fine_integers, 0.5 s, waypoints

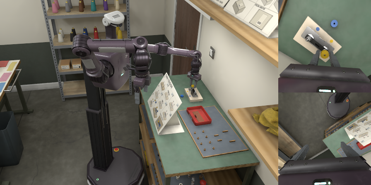R 396 -347 497, 0 0 -100, 0 100 0, 110. L 533 523 84, 0 0 -100, -90 43 0, 33. Base. Camera 792 -1378 1238, -31 78 -55, 93 36 -1
39578,-34708,49653,-7,-31394,2,11000,53330,52285,8431,16702,-26550,-21,3335,0,0,0

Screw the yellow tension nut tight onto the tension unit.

39592,-34684,49655,-7,-31402,-8,11000,53338,52281,8496,16654,-26587,-17,1235,4,-8,0
